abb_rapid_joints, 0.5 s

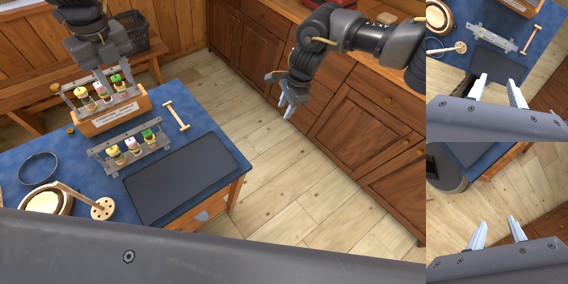R joints 91 16 -106 69 -76 7 -143, 613 -183 221, 0 0 -100, 96 29 0, 45. L joints 134 36 -127 118 -66 26 -142, 466 280 421, 0 0 -100, 78 -62 0, 44. Torso joints 874. Base. Head 7 58. Camera 119 8 755, 53 6 -85, 12 -99 0
T_ROB_R: MoveAbsJ [91.4,16.0,-106.1,69.1,-75.9,6.8,-143.4], vmax, fine, tool0;
T_ROB_R: g_MoveTo 44.9;
T_ROB_L: MoveAbsJ [133.8,35.9,-126.9,117.9,-66.4,26.4,-142.3], vmax, fine, tool0;
T_ROB_L: g_MoveTo 44.3;
Set_torso [874.1];
Set_base [0.0,0.0,0.0];
Set_head [7.0,58.0];

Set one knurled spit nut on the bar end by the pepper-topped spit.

T_ROB_R: MoveAbsJ [91.4,15.9,-106.1,69.1,-76.0,6.7,-143.3], vmax, fine, tool0;
T_ROB_L: MoveAbsJ [130.5,48.3,-127.9,120.5,-68.2,22.7,-135.8], vmax, fine, tool0;
Set_head [6.9,58.0];
